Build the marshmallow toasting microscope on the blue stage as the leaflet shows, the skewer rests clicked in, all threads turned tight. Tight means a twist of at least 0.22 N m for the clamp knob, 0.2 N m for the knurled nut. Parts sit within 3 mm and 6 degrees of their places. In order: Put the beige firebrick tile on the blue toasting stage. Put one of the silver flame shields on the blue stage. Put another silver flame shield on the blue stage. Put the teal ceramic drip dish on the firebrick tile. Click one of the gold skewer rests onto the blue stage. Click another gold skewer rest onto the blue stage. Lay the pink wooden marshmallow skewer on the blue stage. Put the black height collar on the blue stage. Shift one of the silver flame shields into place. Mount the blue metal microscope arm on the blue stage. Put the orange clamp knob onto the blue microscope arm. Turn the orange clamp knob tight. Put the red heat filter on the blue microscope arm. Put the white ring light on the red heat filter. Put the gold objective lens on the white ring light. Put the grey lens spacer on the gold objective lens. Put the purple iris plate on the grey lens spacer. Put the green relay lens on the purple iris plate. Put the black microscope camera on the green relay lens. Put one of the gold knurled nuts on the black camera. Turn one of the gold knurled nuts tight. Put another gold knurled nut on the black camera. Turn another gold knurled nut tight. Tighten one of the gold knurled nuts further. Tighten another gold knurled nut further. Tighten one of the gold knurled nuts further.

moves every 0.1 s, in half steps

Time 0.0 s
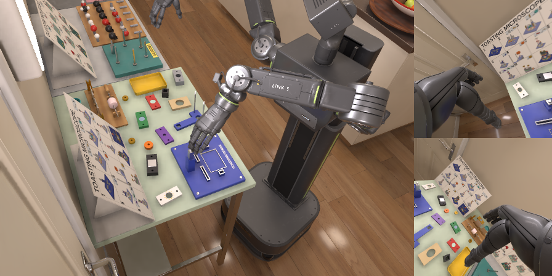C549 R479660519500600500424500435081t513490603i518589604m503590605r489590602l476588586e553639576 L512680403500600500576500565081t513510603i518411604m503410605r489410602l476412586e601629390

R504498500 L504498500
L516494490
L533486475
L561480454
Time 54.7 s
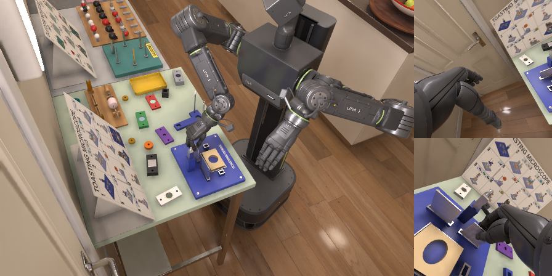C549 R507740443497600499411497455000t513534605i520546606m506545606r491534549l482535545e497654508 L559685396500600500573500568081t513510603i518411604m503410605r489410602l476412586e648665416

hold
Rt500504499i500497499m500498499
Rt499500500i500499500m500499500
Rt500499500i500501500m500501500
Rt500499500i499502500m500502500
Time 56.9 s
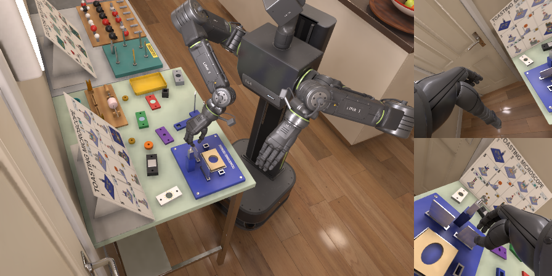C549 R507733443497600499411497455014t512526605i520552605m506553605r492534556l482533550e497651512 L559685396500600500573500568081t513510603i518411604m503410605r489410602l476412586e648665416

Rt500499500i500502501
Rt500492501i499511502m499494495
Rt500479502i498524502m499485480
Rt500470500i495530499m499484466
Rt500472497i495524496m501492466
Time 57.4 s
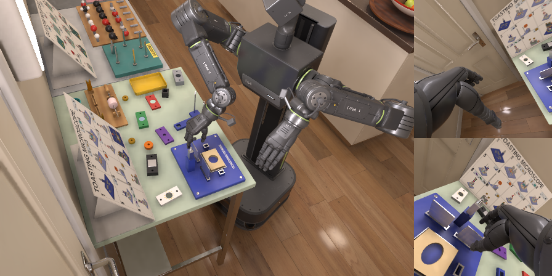C549 R507733443497600499411497455037t512507607i518576608m504537584r492534556l482533550e497651512 L559685396500600500573500568081t513510603i518411604m503410605r489410602l476412586e648665416

Ri495513496
hold
Rm500500497
hold
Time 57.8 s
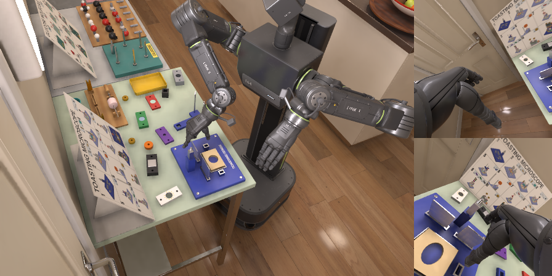C549 R507733443497600499411497455059t512489603i513586605m505536563r492534556l482533550e497651512 L559685396500600500573500568081t513510603i518411604m503410605r489410602l476412586e648665416

Rm500500499
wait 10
R477492515500502500500t500504501i499498500
R453486528500504500500t500510502i499494501e480490535
R420482544500508500500t500509501i500495500e465490558
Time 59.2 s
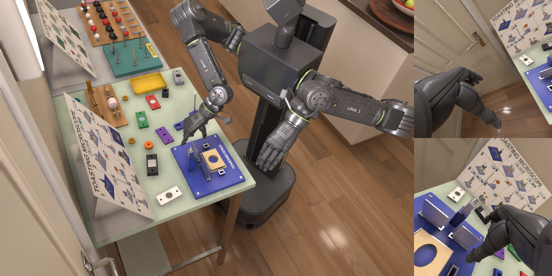C549 R503732446497600499410497456050t512496604i512579607m505536562r492534556l482533550e495651514 L559685396500600500573500568081t513510603i518411604m503410605r489410602l476412586e648665416

R397482555500510500500t500506500i500499499e457494572
R383484560500512500500t500503500i500502499e450500582
R379486564500512500500i500503498e450504586
R377486566500514500500i500504498e450512588
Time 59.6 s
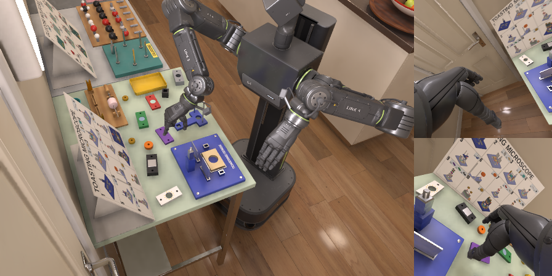C549 R485730455498600499408497462044t512500605i513577607m505536562r492534556l482533550e488650526 L559685396500600500573500568081t513510603i518411604m503410605r489410602l476412586e648665416

R375486566500514500500i500504498e444530591
R375488566500514500500t500511501i500497501m500500499r500500499e446536590
R375490566500514500500t501500500i500506498m500501500r500501500e452540586
R375494566500512500500t500498499i500504498r500501500e454550584
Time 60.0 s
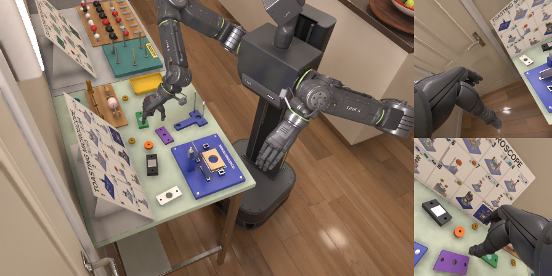C549 R465728465498600499405498469041t513504605i513578607m505537562r492534555l482533550e480654541 L559685396500600500573500568081t513510603i518411604m503410605r489410602l476412586e648665416

R375498566500512500500t500495499i500503498m500500501r500500501
R375502566500512500500t500504500i500496500r500499500e462558572
R375504568500514500500t500499500i500499500e469558565
R377508566500514500500e473556557
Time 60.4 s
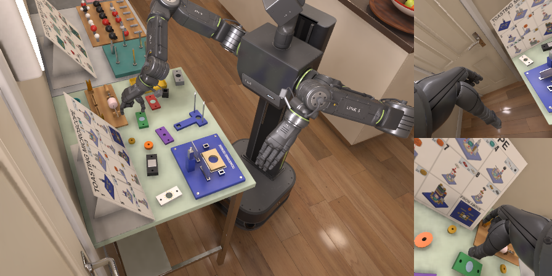C549 R445728475499600499403499475042t513502605i513578606m505537563r492533555l482533550e474663554 L559685396500600500573500568081t513510603i518411604m503410605r489410602l476412586e648665416

R377512566500514500500e476562549
R377516566500514502500e480556541
R377520566500514502500e482558533
R377522566500512502500e485554523
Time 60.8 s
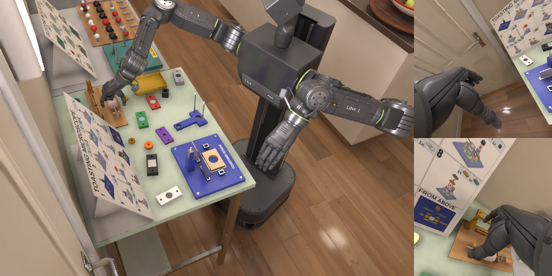C549 R425731485499600499401499483044t513500604i513578605m505537563r492533555l482533550e470672561 L559685396500600500573500568081t513510603i518411604m503410605r489410602l476412586e648665416

R379526564500512502500e485556515
R379528564500512500500e486552503
R379532562500514500500e488544491
R379532562500514500500e491536480
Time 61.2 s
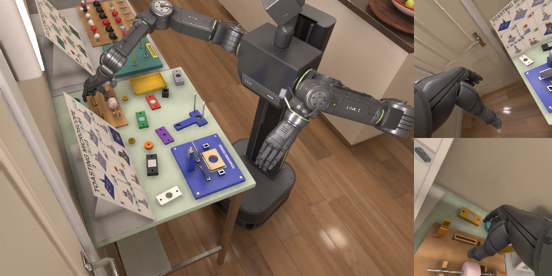C549 R405736495501600500401500489045t513500604i513579605m505537563r492533555l482533550e468680563 L558685396500600500573500568081t513510603i518411604m503410605r489410602l476412586e648665416

R381532562500512502500e490534467
R381532560500512502500e490536453
R385532559500512502500
R402536547500510504500
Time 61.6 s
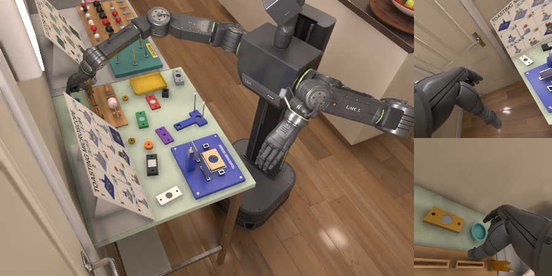C549 R386741505501600500400501496045t513500604i513579605m505537563r492533555l482533550e466686557 L558685396500600500573500568081t513510603i518411604m503410605r489410602l476412586e648665416

R426536537500508504500
R457528522
R480514509
hold
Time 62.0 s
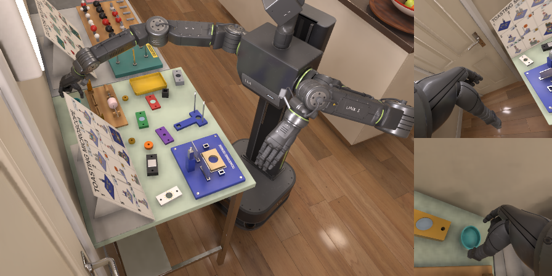C549 R379746509500600500400500499045t513500604i513579605m505537563r492533555l482533550e466691550 L558685396500600500573500568081t513510603i518411604m503410605r489410602l476412586e648665416

hold
hold
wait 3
R504498500
R506498498
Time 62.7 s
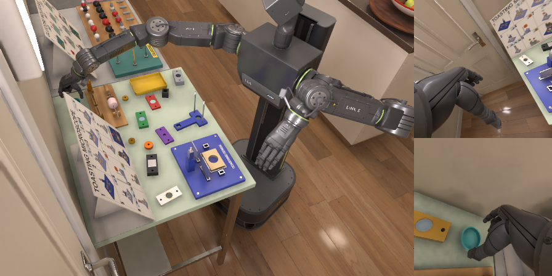C549 R379746508499600500400499499045t513500604i513579605m505537563r492533555l482533550e466692550 L558685396500600500573500568081t513510603i518411604m503410605r489410602l476412586e648665416

hold
hold
hold
hold
R504514502
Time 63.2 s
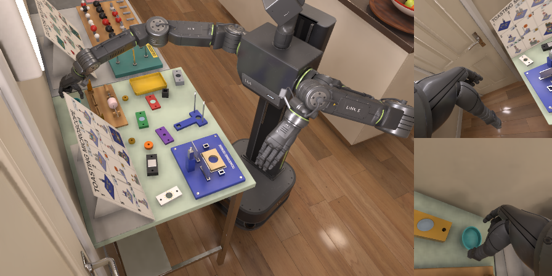C549 R379746508499600500400499499045t513500604i513579605m505537563r492533555l482533550e466692550 L558685396500600500573500568081t513510603i518411604m503410605r489410602l476412586e648665416

R504532504498502498500
R504546504
R504548502
R504534500500500500500
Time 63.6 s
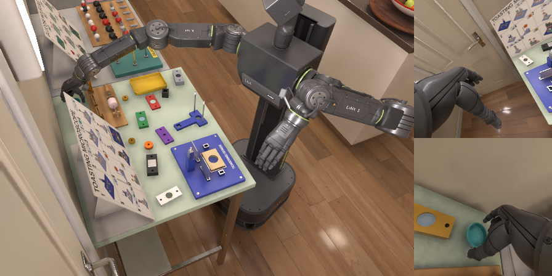C549 R379752508501600499400501499045t513500604i513579605m505537563r492533555l482533550e466695549 L558685396500600500573500568081t513510603i518411604m503410605r489410602l476412586e648665416

hold
R502506502
hold
hold
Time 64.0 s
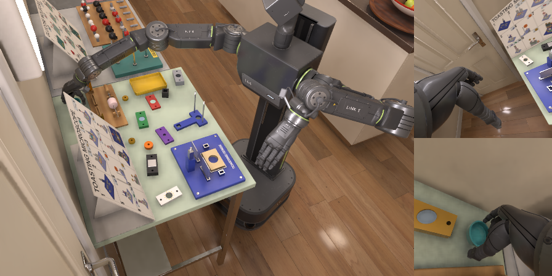C549 R379754509500600500400500499045t513500604i513579605m505537563r492533555l482533550e466696549 L558685396500600500573500568081t513510603i518411604m503410605r489410602l476412586e648665416

hold
R504498500t500503500i500498500
Rt500505500i500496500
Rt500505500i500496500
Rt500504500i500496500
Rt500504500i500496500
Rt500504500i500496500
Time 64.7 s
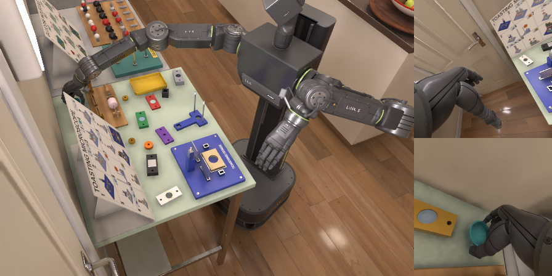C549 R379754508500600500400500499035t513507604i513572605m505537563r492533555l482533550e466696549 L558685396500600500573500568081t513510603i518411604m503410605r489410602l476412586e648665416

Ri500496500
Rt500500501i500499500
Rt500504500i500495500m500500499r500501499
Rt501510500i501490500m500500497r500500498l501500498
R504494500t501511499r500500497
R508472498i501489499m500500497
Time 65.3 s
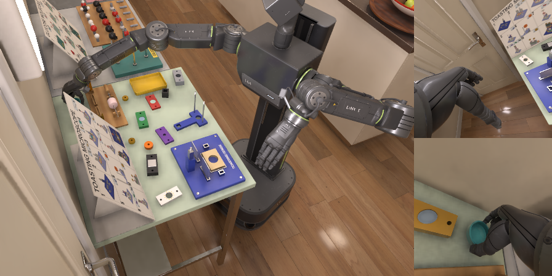C549 R379754508500600500400500499032t513509605i513570606m505537560r492533553l483533548e466696549 L558685396500600500573500568081t513510603i518411604m503410605r489410602l476412586e648665416

R514444495500496500500t500511499m500500497r500500498l501500498
R535420486500492500500r500500498e504446536
R559410477500486500500m500500497r500500498l500500498
R586416464500480500500
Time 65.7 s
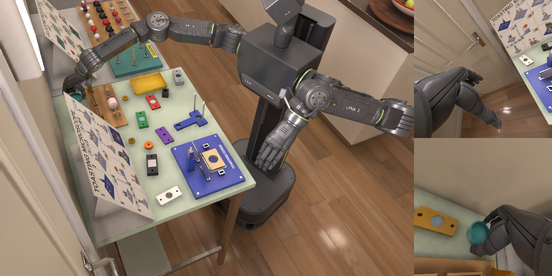C549 R385742506500600500400500495032t512509605i513570605m505537557r492533551l483533546e466689554 L558685396500600500573500568081t513510603i518411604m503410605r489410602l476412586e648665416

R604428457500474500500t501511499m500500497r500500498l500500498
R617444448500470500500
R623454444500468498500e514468549
R627460442500468498500m500501498r500501498l500501499
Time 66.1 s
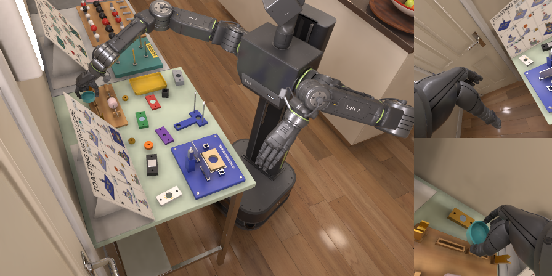C549 R402734497499600500402499479032t512509605i513570605m505537554r492533549l482533544e468682565 L558685396500600500573500568081t513510603i518411604m503410605r489410602l476412586e648665416

R629464442500466498500
R631466440500466498500
R631468440500466498500
R633470440500466498500e506478502
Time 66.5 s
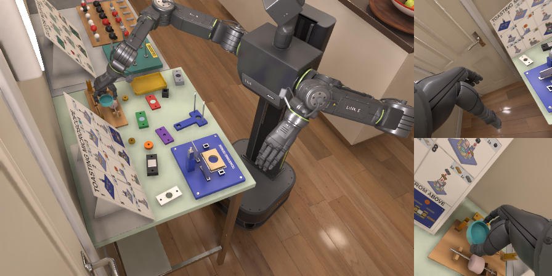C549 R422728488499600500408499462033t512509605i513570605m505538553r492534548l482534543e469679569 L558685396500600500573500568081t513510603i518411604m503410605r489410602l476412586e648665416

R633470440500466498500r499501499l500501499
R633474440500466498500
R633478440500466498500
R633484440500466498500e502478468
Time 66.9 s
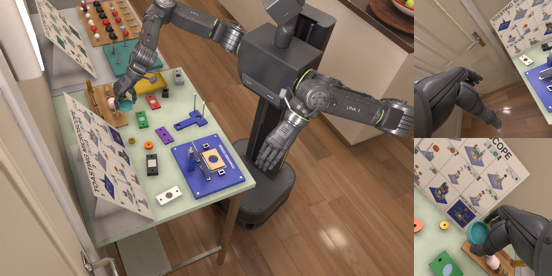C549 R443724478499600500416499446033t513509605i513570605m505538553r491535547l482535543e470676567 L559685396500600500573500568081t513510603i518411604m503410605r489410602l476412586e648665416

R633486438500466498500r500501500e502474460
R633490438500466498500e502472452
R633492438500466498500e503474446
R633496440500466498500e503478438
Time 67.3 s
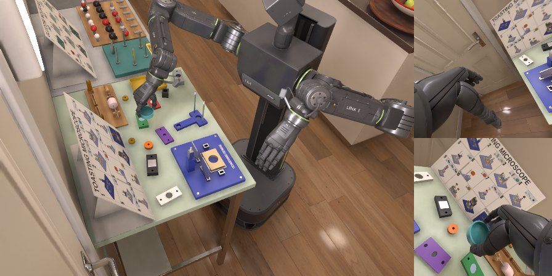C549 R463723468499600500427499431033t513509605i513570605m505538553r491536547l482535543e470672561 L559685396500600500573500568081t513510603i518411604m503410605r489410602l476412586e648665416

R633500440500464498500e505478432
R633504440500464498500e508478426
R633504438500464498500e512478418
R633506438500466498500e514482413
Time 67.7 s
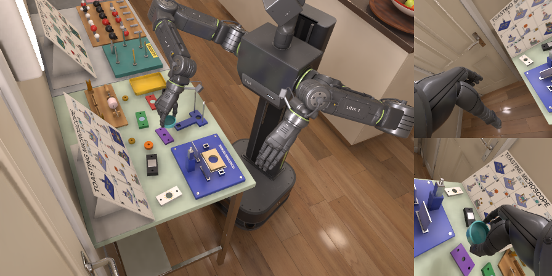C549 R484723458500600500442500419033t513509605i513570605m505538553r491536547l482535543e471668550 L559685396500600500573500568081t513510603i518411604m503410605r489410602l476412586e648665416

R633508440498466498500e520484409
R633510440498466498500
R633512440498466498500
R631512440500466498500
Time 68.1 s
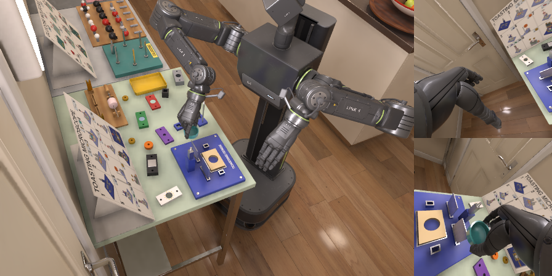C549 R505725448500600500458500409033t513509605i513570605m505538553r491536547l482535543e475665535 L559685396500600500573500568081t513510603i518411604m503410605r489410602l476412586e648665416

R627520444500468498500e537500402
R608542451500472498500e532514409
R586568462498478498500e526530419
R555582477498486500500
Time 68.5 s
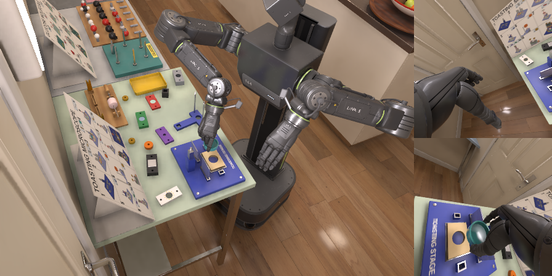C549 R521732440500600501471501404033t513509605i513570605m505538553r491536547l482535543e480667520 L559685396500600500573500568081t513510603i518411604m503410605r489410602l476412586e648665416

R531582487498492500500
R514560497498496500500
hold
hold
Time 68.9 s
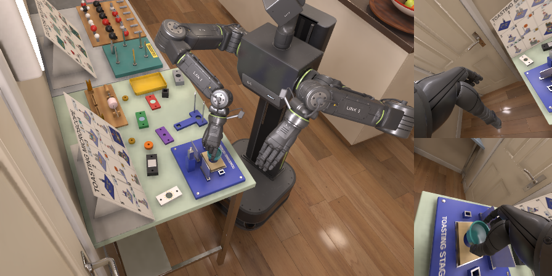C549 R524741439500600500474500403033t513509605i513570605m505538553r491536547l482535543e481673514 L559685396500600500573500568081t513510603i518411604m503410605r489410602l476412586e648665416

Rt502511499
hold
hold
hold
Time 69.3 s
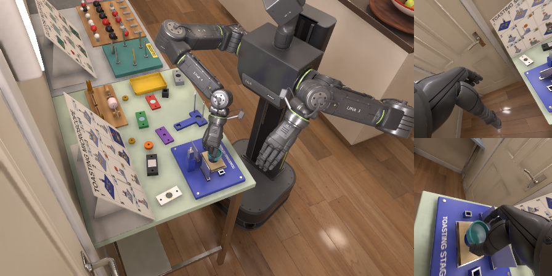C549 R524742439500600500474500403033t514509605i513570605m505538553r491536547l482535543e481673514 L559685396500600500573500568081t513510603i518411604m503410605r489410602l476412586e648665416

hold
R496498504
hold
R496500506
R498500504
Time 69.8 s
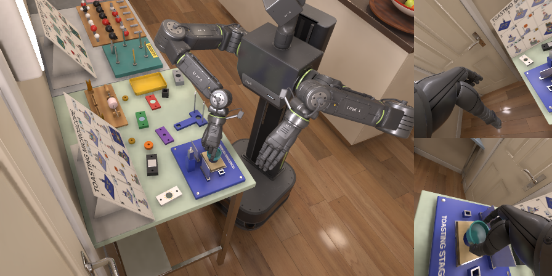C549 R524742439500600500474500403033t514509605i513570605m505538553r491536547l482535543e480673515 L559685396500600500573500568081t513510603i518411604m503410605r489410602l476412586e648665416

hold
hold
R502510504
R502520504
R502528506
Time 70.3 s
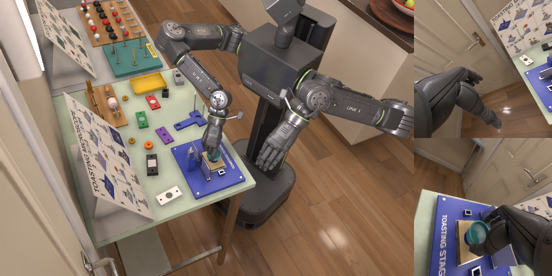C549 R524743439500600500474500403033t514509605i513570605m505538553r491536547l482535543e480674514 L559685396500600500573500568081t513510603i518411604m503410605r489410602l476412586e648665416

R502530504500498498500t499511499
R502526504
R502522504
R500514504500500500500
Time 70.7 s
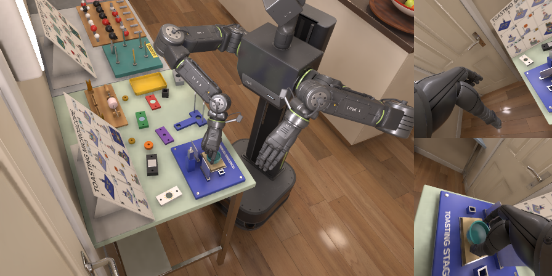C549 R524748439501600500475500403032t512509605i513570605m505538553r491536547l482535543e480677514 L559685396500600500573500568081t513510603i518411604m503410605r489410602l476412586e648665416

hold
hold
hold
hold
Rt501505500i500495500
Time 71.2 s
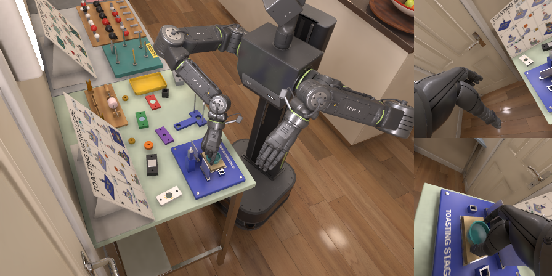C549 R524749439501600500475500403033t512509604i513570605m505538553r491536547l482535543e480678513 L559685396500600500573500568081t513510603i518411604m503410605r489410602l476412586e648665416

R500498502t500499500i500499500
Ri500501500
Rt500499500i500502500
Rt500498500i500502500
Rt500497500i500503500
Rt500495500i500504500m500499504r500500502l500500502
Rm500500505r500499503l500499503
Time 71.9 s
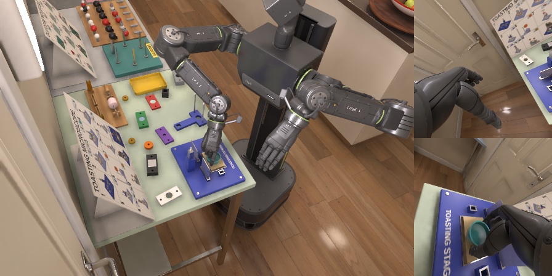C549 R524748439501600500475500403039t512504605i513575605m505537554r491536548l482535543e480678513 L559685396500600500573500568081t513510603i518411604m503410605r489410602l476412586e648665416

Rm500500505r500498504l500498505
Rm500500505r500499505l500499503
R500484502m500499504r500500503l500500503e504484502
R500460502m500499503r500501503
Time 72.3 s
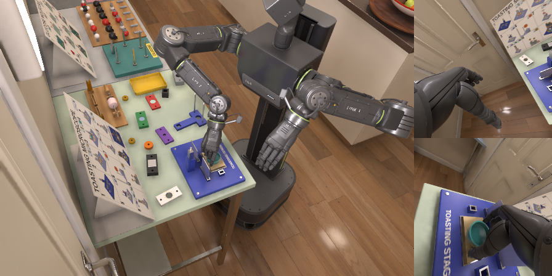C549 R524748439501600500474500403043t512501605i513576605m505537560r492534553l481533548e480677513 L559685396500600500573500568081t513510603i518411604m503410605r489410602l476412586e648665416

R500430504m500500502r500500502
R498404506500502500500t500501500l501500501
R485398521500508500500
R464410542500516500500r500500501e491446562
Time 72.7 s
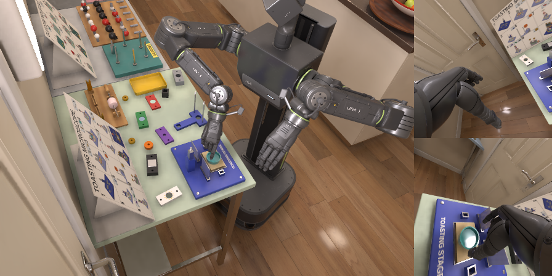C549 R523736440501600500473500404042t512502605i513576605m505537562r492534555l482533549e480670517 L559685396500600500573500568081t513510603i518411604m503410605r489410602l476412586e648665416

R441434567500526500500l500500501e480458583
R422462588500534500500e471476597
R411486600500540500500e467492605
R405500606500542500500
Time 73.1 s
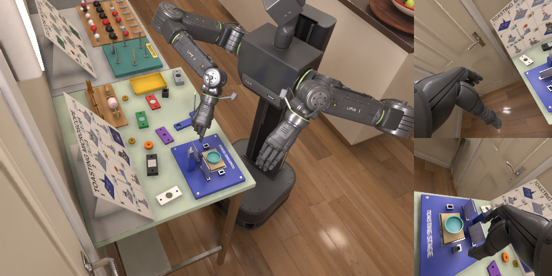C549 R513727452501600499458500409042t512502605i513576605m505537562r492534556l482533550e476665532 L559685396500600500573500568081t513510603i518411604m503410605r489410602l476412586e648665416

R403506605502544500500
R401506603502544500500
R397506599502542502500e481522611
R391508593502542502500e487526609
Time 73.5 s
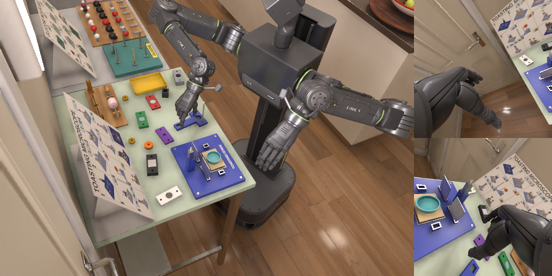C549 R497728467501600499438500421042t512502605i513576605m505537562r492534556l482533550e472668550 L559685396500600500573500568081t513510603i518411604m503410605r489410602l476412586e648665416

R386508585502540502500e493530604
R378510574502538500500e495538598
R371508560502534500500e500534580
R366508548502530500500
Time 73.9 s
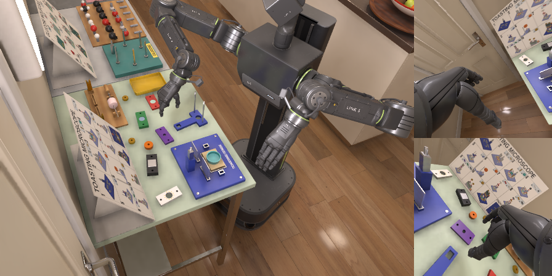C549 R478729479501600499424500436042t512502605i513576605m505537562r492534556l482533550e471673566 L559685396500600500573500568081t513510603i518411604m503410605r489410602l476412586e648665416

R362508535502526502500
R361508523502524502500
R359508509500520502500
R358508499500518502500
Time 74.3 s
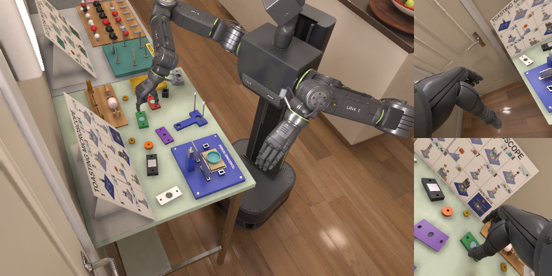C549 R457731483502600500416501446042t512502605i513576605m505537562r492534556l482533550e471677572 L559685396500600500573500568081t513510603i518411604m503410605r489410602l476412586e648665416

R358508491500514502500e491506470
R359508485500512504500e490502455
R359506483500512504500e491498447
R359506483500512504500
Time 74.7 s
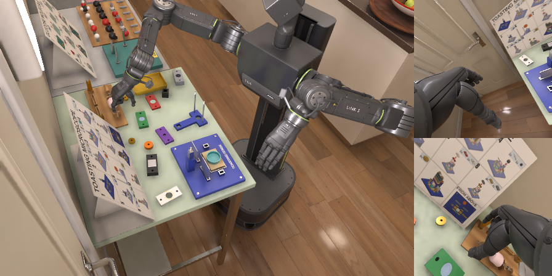C549 R435732481502600500412501452042t512502605i513576605m505537562r492534556l482533550e469678567 L558685396500600500573500568081t513510603i518411604m503410605r489410602l476412586e648665416

R371510484500510504500
R394518489500508504500
R428522493
R460516498500504502500
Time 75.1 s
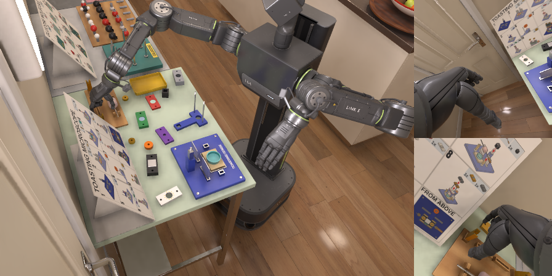C549 R417734479501600500410501457042t512502605i513576605m505537562r492534556l482533550e468679559 L558685396500600500573500568081t513510603i518411604m503410605r489410602l476412586e648665416

hold
hold
hold
hold
hold
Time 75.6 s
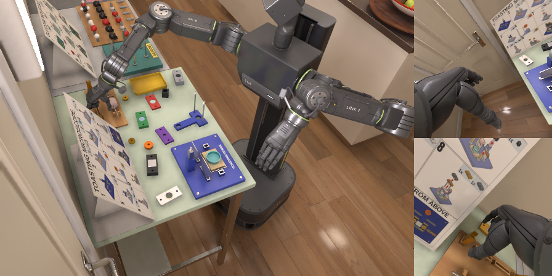C549 R414735479501600500409501458042t512502605i513576605m505537562r492534556l482533550e468680557 L558685396500600500573500568081t513510603i518411604m503410605r489410602l476412586e648665416

hold
R502500500
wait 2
R504516500500500502500t500505500i500495500
R504532500t500510500i500489500
R504546500t500511500i500488500
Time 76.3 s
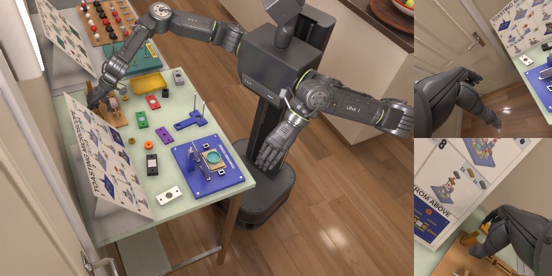C549 R414737478500600500409500458035t512507605i513571605m505537562r492534556l482533550e467681557 L559685396500600500573500568081t513510603i518411604m503410605r489410602l476412586e648665416

R504548500t500510500i500489500
R504534500t500508500i500495500
Rt500501500i500497500
Rt500502500
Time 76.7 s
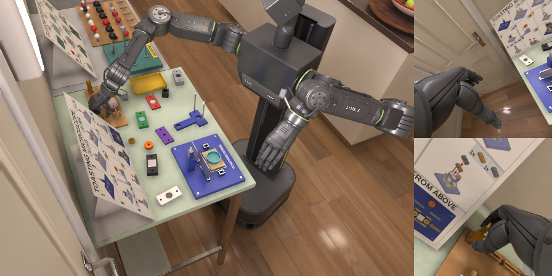C549 R415744478500600500409500458020t512517605i513562605m505537562r492534556l482533550e467683556 L558685396500600500573500568081t513510603i518411604m503410605r489410602l476412586e648665416

Rt501506499i501491499m500500499r500500499
Rt500502500i500499500m500499500r500499500
Rm500500501
Rt499501500i499499500m500500501
